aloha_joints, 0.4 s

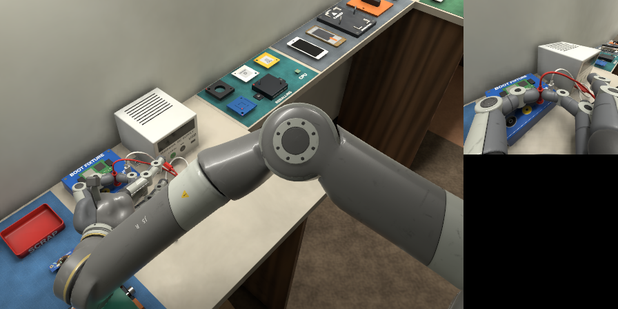R joints 2 75 50 79 90 -121 80, 809 111 57, 68 -70 -24, -72 -69 -1, 3, tips 0 -15 159, 30 96 176, 0 11 161, -30 96 175. Torso joints 669. Camera 251 394 754, 43 -52 -74, -77 -64 0
[0.031, 1.315, 0.876, 1.378, 1.575, -2.112, 1.398, 0.02, 0.000, -0.015, 0.159, 0.030, 0.096, 0.176, 0.000, 0.011, 0.161, -0.030, 0.096, 0.175, 0.669]

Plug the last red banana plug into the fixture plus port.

[0.028, 1.345, 0.887, 1.361, 1.568, -2.116, 1.395, 0.00, 0.000, 0.006, 0.144, 0.030, 0.095, 0.176, 0.000, -0.021, 0.136, -0.030, 0.096, 0.175, 0.668]
